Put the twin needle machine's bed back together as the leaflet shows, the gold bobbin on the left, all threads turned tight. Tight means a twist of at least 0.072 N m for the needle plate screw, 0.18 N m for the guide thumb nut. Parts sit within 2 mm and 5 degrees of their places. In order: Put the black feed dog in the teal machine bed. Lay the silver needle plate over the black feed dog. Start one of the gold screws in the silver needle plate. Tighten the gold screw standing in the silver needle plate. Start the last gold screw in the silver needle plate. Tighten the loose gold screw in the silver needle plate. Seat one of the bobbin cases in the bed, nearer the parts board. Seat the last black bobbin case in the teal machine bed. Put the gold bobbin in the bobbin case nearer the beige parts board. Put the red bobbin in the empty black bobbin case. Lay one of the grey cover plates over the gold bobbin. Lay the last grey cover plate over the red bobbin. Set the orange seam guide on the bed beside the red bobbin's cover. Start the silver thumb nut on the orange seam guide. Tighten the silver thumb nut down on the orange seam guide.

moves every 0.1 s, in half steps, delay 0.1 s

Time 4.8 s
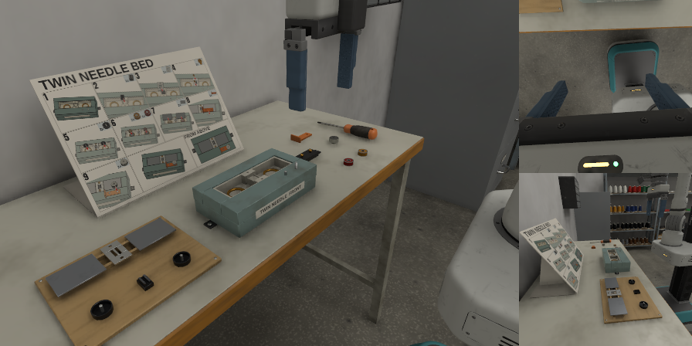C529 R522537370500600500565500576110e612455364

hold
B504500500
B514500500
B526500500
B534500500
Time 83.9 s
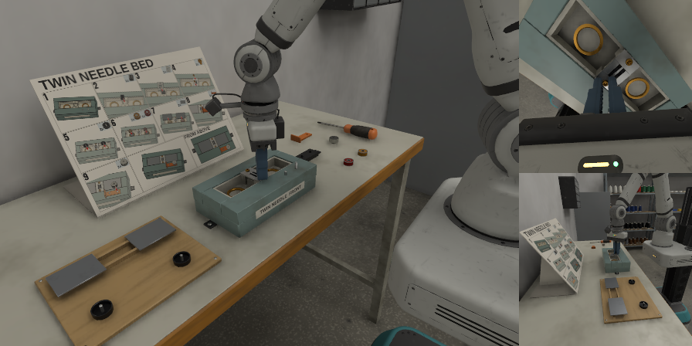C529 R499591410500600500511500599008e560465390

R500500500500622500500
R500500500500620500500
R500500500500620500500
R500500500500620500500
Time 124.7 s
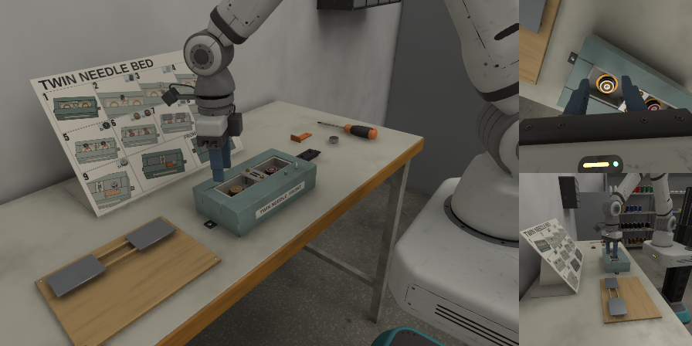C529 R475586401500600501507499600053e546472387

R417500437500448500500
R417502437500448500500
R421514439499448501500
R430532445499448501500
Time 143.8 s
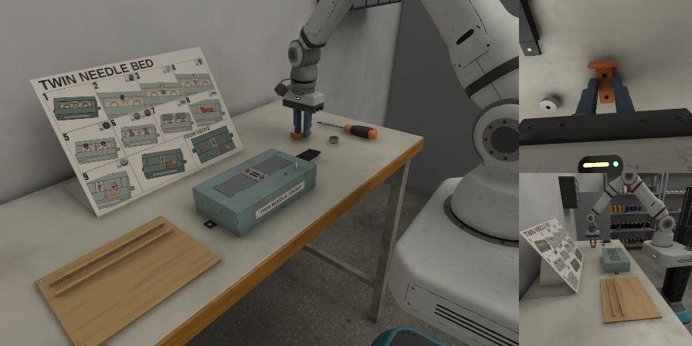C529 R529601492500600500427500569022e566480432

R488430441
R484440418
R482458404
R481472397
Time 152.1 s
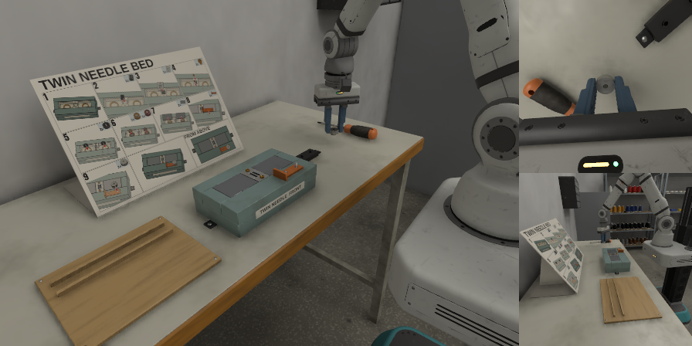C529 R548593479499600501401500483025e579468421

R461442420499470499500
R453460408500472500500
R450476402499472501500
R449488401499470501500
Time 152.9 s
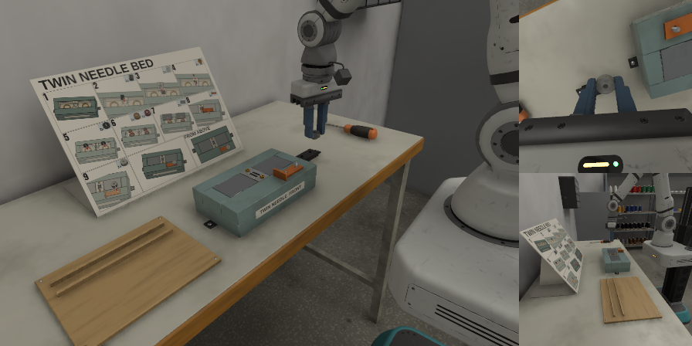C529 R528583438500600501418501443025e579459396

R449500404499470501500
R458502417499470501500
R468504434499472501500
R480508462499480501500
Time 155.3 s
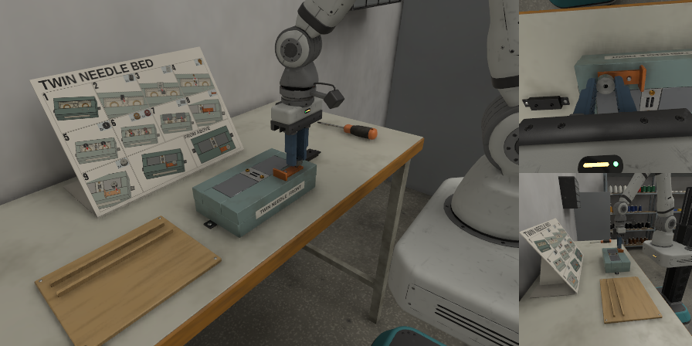C529 R518587418499600500419500441025e574460391

R499500499500620500500
R499500499500620500500
R499500499500620500500
R500500500500622500500
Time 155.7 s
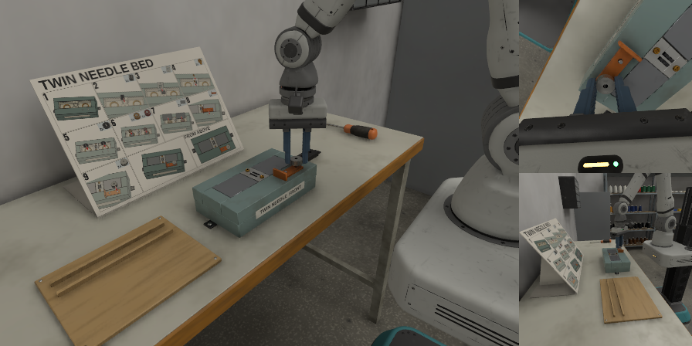C529 R518587418500600501403500526025e574460390

R499500501499622501500
R499500501499620501500
R499500501500620500500
R499500501500620500500
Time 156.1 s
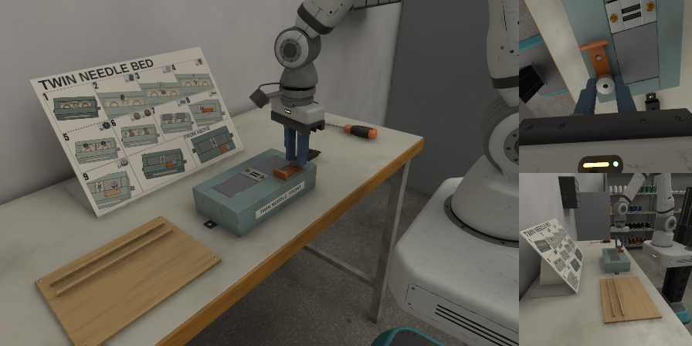C529 R518587419500600500460500592025e573460391

R499500501500620500500
R499500501500622500500
R500500500500622500500
R500500500500620500500
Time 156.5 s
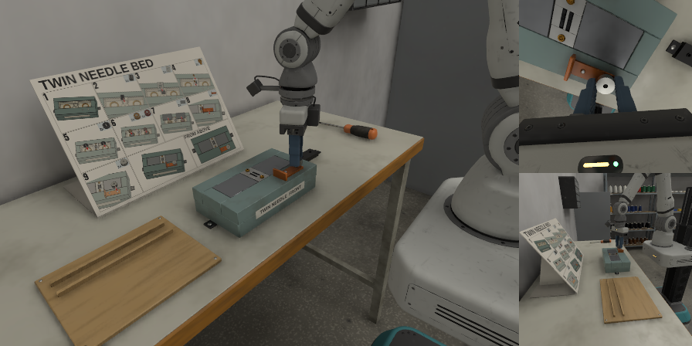C529 R518587419500600500547500588025e573460391

R500500500500620500500
R500500500500622500500
R500500500500622500500
R500500500500620500500
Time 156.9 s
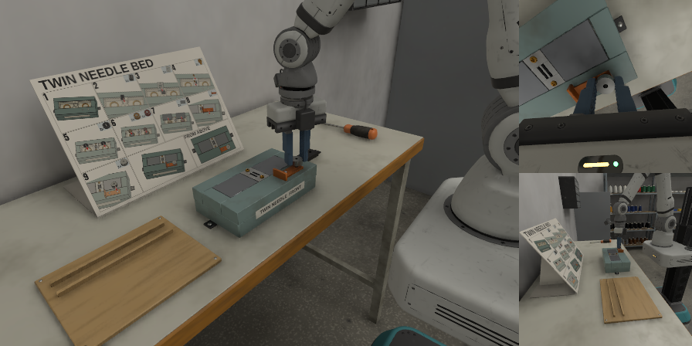C529 R518587419500600500598500519025e573460391

R500500500500620500500
R500500500501620501500
R500500500500620500500
R500500500500620500500
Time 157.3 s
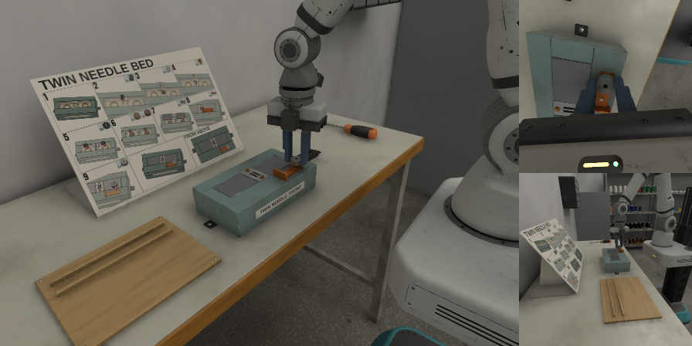C529 R518587419500600500576500435025e573460391

R500500500500622500500
R500500500500622500500
R500500500500612500510
R500500500500570500506
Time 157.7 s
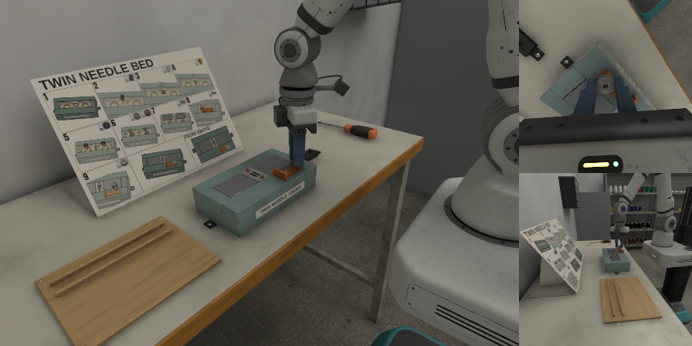C529 R518587419500600500497500400025e573460391

R500500500500526500500
hold
R500500500500492500500
R500500500500450500500
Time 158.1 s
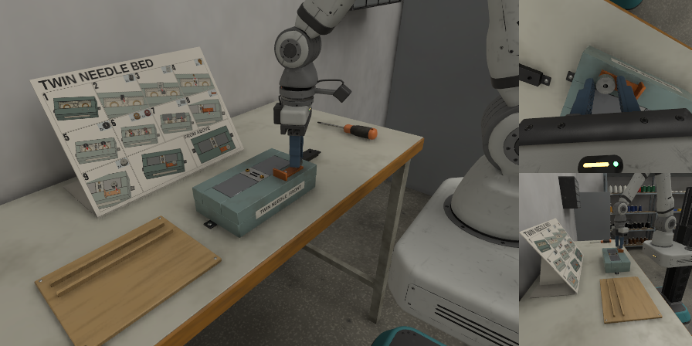C529 R518587419500600500477500403031e573460391

R500500500500406500500
R500500500500384500500
R499500499500380500500
R500500500500378500500
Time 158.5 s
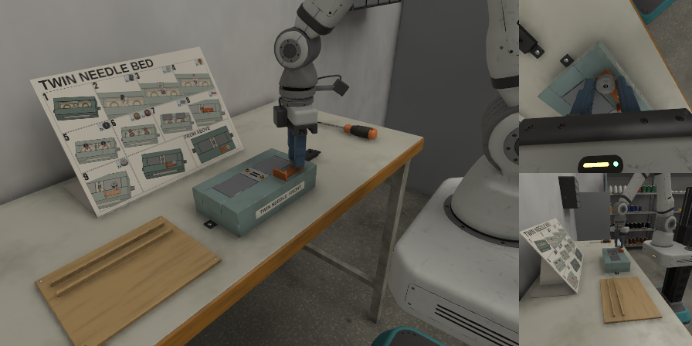C529 R518588419500600500544500410031e573460391

R500498500500378500500
R500498500500380500500
R500500500500380500500
R500500500500380500500
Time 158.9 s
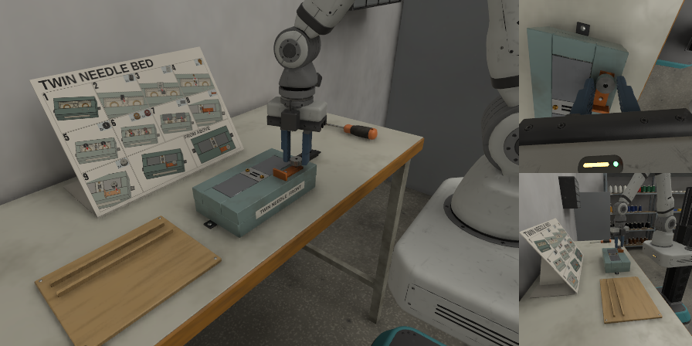C529 R518587419500600500598500478031e573460391

R500500500500380500500
R500500500500380500500
R500500500500380500500
R500500500500378500500
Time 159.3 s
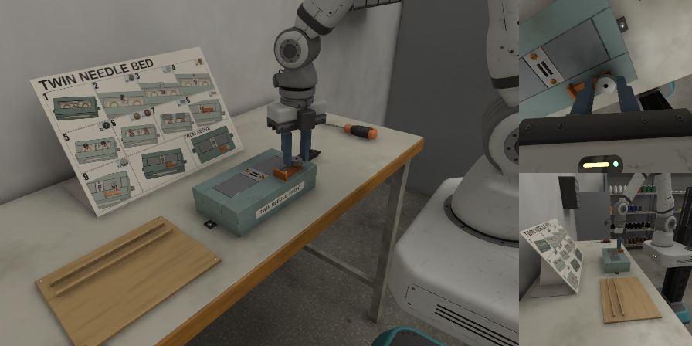C529 R518588419500600500578500562031e573460391

R500500500500378500500
R500500500500380500500
R500498500500380500500
R500498500500380500500
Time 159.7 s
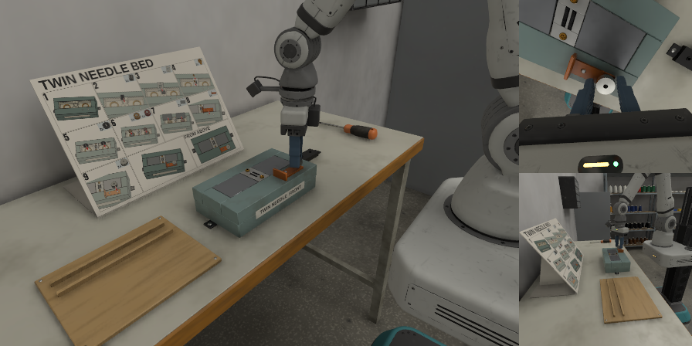C529 R518588419500600500500500600031e573460391

R500500500500380500500
R500500500500380500500
R500500500500380500500
R500500500500378500500
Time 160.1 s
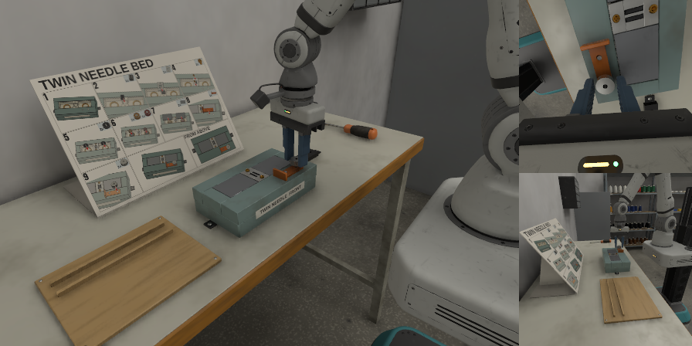C529 R518587419500600500422500562031e573460391

R500500500500378500500
R500500500501380501500
R500500500501380501500
R500498500500380500500
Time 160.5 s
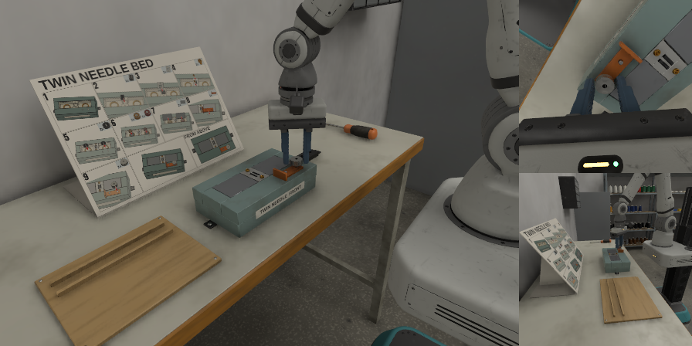C529 R518588419500600500403500478031e573460391

R500498500500388500489
R500500500500428500500
hold
R500500500
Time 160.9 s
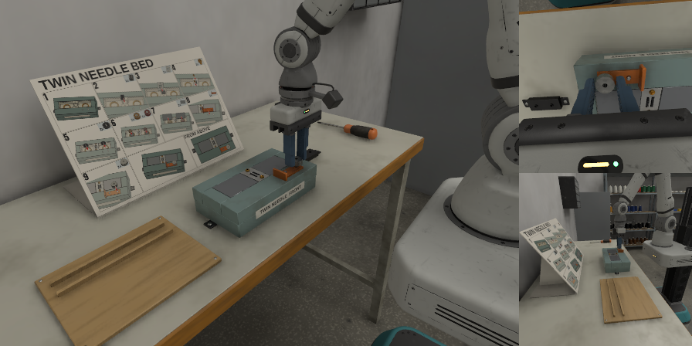C529 R518587419500600500436500423024e573460391

hold
hold
R500500500500550500494
R500500500500600500500
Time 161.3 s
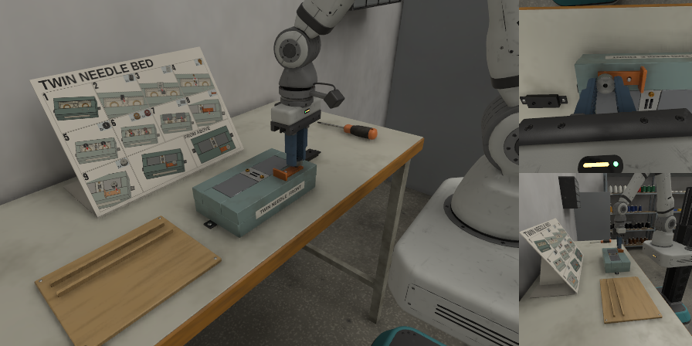C529 R518587419500600500433500426024e573460391

R500500500500618500500
R500500500500620500500
R500500500500620500500
R499500499500620500500
